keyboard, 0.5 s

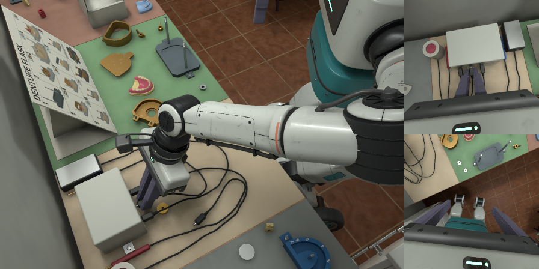R 119 459 666, 0 100 0, 5 0 100, 128. L -138 668 263, -37 91 -21, -47 1 88, 12. Camera 1501, -2 84 54, 100 2 0

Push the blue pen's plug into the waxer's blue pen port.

L> a11 r1 s6 k1 j1 x12
